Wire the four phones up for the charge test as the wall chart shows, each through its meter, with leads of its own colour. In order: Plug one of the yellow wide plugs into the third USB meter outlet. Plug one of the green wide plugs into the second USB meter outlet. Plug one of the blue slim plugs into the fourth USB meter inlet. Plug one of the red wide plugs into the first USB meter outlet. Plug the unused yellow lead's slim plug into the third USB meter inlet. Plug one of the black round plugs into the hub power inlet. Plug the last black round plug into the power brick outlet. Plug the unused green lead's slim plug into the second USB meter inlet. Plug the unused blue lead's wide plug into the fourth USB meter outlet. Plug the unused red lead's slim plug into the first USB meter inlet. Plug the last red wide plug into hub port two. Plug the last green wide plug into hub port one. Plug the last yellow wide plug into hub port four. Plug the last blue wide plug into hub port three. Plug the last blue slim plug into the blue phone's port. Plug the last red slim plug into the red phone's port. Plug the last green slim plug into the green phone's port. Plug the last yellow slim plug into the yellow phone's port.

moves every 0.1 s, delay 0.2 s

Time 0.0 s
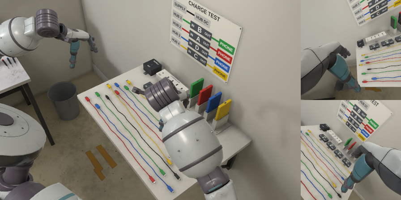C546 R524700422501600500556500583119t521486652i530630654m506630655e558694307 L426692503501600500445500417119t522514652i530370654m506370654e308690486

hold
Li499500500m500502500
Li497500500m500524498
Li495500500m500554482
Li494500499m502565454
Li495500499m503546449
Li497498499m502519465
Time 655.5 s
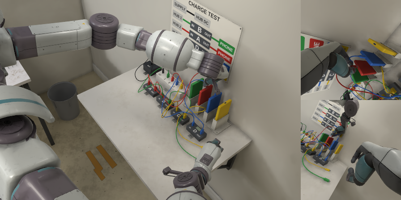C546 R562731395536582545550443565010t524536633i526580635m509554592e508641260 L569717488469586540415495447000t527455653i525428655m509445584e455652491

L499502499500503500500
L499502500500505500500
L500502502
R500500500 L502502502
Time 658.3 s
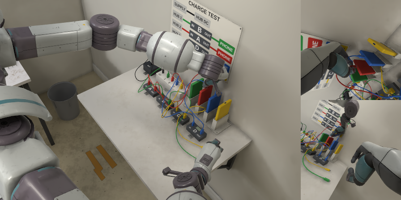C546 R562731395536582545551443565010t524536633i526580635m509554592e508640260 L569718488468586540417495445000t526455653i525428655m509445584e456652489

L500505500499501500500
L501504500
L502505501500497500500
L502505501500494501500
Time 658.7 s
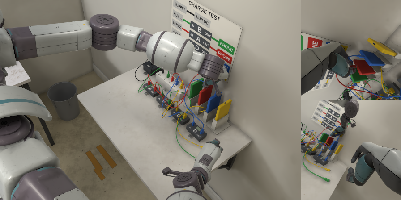C546 R562731395536582545551443565010t524536633i526580635m509554592e508640260 L569718488468586540417495445000t526455653i525428655m509445584e456652490

L501505500500498501500
L500505500500504500500
L499505500500509500500
L498505502500508500500
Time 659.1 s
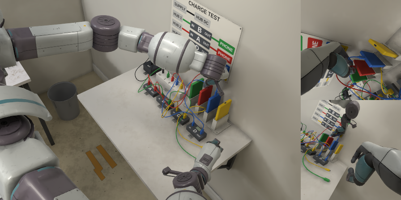C546 R562731395536582545551443565010t524536633i526580635m509554592e508640260 L569718488467586538419494442000t525455653i525428655m509445584e458652488

L499505502499502500500
L501506501499496500500
L502506500500495501500
L501507500500497501500
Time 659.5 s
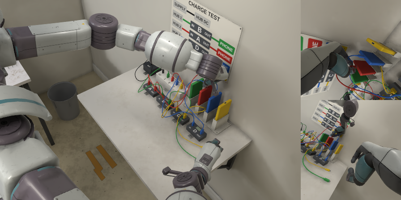C546 R562731395536582545550443565010t524536633i526580635m509554592e508640260 L569718488470587540415495448000t525455653i525428655m509445584e456653490

L500507500
hold
hold
hold
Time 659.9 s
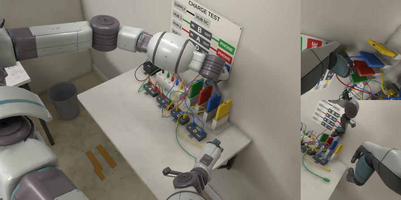C546 R562731395536582545551443564010t524536633i526580635m509554592e508640260 L570718488468586539417495445000t525455653i525428655m509445584e457653489

hold
L500505501t496503500i499497500m500503506
L500504501t495507500i498494500
L500502501t495507500i498493500
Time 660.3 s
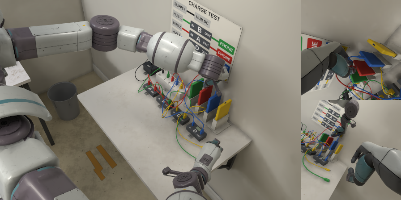C546 R562731395536582545550443565010t524536633i526580635m509554592e508640260 L570718488469586539417495445000t525455653i525428655m509446584e457653489

Lm500499502
L499498500t500501500i499497500m500499502
L499499500t501499500i499498501m500499502
L498496502498498496500i500499501m500499502
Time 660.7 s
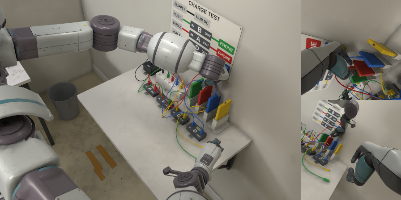C546 R563731395536582545550443564010t524536633i526580635m509554592e508640260 L570719488468586539417494445007t520462653i523421655m509448590e457653489

L497492504495496493500t501499500i500501500
L495492506493495491500i500502500m500499501
L495492505494496492500i500503499e487499519
L497496503496498495500i500502500e492498512
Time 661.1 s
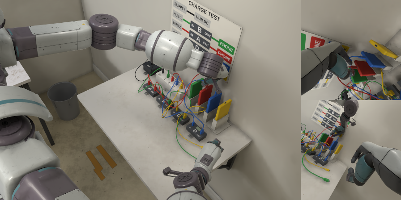C546 R563731395536582545551443564010t524536633i526580635m509554592e508640260 L569716489473590535418497442007t521461653i523421655m509447592e453653494

L499498500
hold
hold
hold
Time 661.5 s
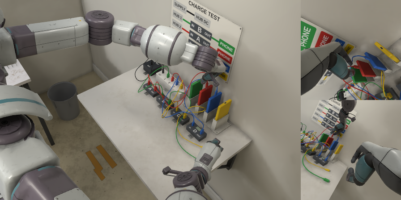C546 R562731395536582545550443565010t524536633i526580635m509554592e508640260 L568714490478593530420500440006t521461653i523423655m509446593e451652498

hold
hold
hold
L500502500
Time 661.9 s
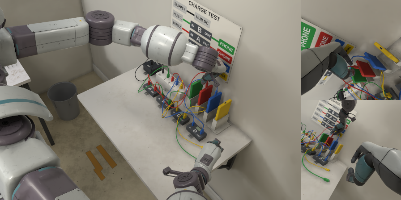C546 R563731395536582545550443565010t524536633i526580635m509554592e508640260 L568714490478593530420500440006t521461653i523423655m509446593e451652498

hold
hold
hold
L500501499500499499500
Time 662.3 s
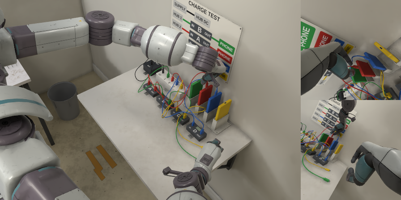C546 R563731395536582545551443565010t524536633i526580635m509554592e508640260 L568715490478593530420500440006t521461653i523423655m509446593e451653498

L500501498
hold
hold
hold
Lt502492499i503508498
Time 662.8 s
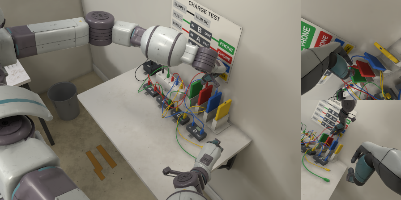C546 R562731395536582545551443565010t524536633i526580635m509554592e508640260 L568715489478593530420501439006t521461653i523423655m509446593e451653497

hold
Lt502492499i503508498
Lt502492499i502508498
Lt502492499i502508497
L500501499t501491498
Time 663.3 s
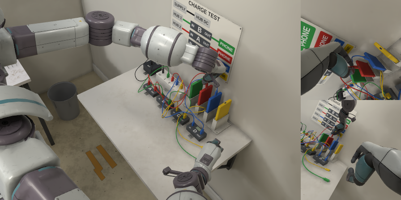C546 R562731395536582545551443565010t524536633i526580635m509554592e508640260 L568715489478593530420501440000t523454652i527430654m509446593e451653497

Lt501489497
Li501508497
Lt501490497i501508497
Li501508497
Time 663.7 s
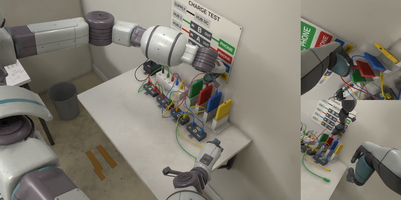C546 R562731395536582545551443565010t524536633i526580635m509554592e508640260 L568715489478593530420501439000t524451653i528430654m509446593e451653497

hold
hold
L500502499
L500503499
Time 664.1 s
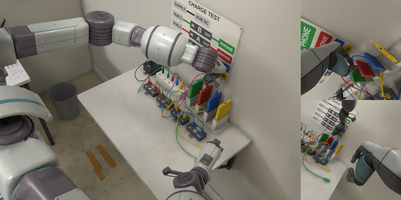C546 R562731395536582545551443565010t524536633i526580635m509554592e508640260 L568715489478593530420501439000t524450652i529429654m509446593e451653497

L500504498500498501500
L500505498500496501500
L500506497500501500500
L500507498500507500500
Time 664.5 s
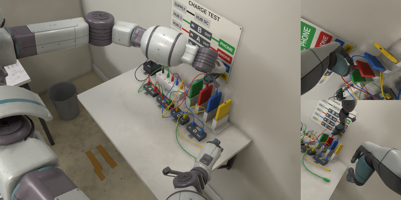C546 R562731395536582545550443565010t524536633i526580635m509554592e508640260 L568715489478593530421501439000t524450652i529429654m509446593e451653497

L499509499500505501500t502491497
L499511500500499501500
L499512500
L500512500i500507498
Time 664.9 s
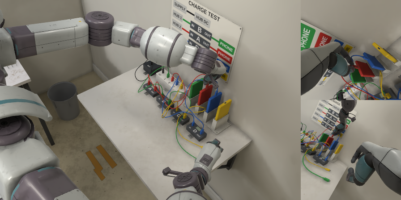C546 R562731395536582545550443565010t524536633i526580635m509554592e508640260 L568715488479593531419501441000t524450652i529429653m509446593e451653497

hold
L499510500t503492498
hold
hold
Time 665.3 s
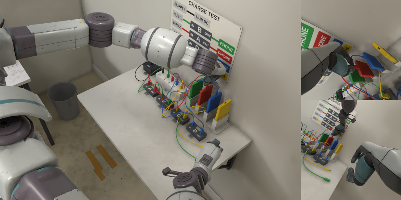C546 R562731395536582545551443565010t524536633i526580635m509554592e508640260 L568716488479593531420501440000t523449652i529429654m509446593e451654497

hold
L500507500t498513501i494495502
L500504500t497519501i492490502m500499500
Lt498524500i493485501
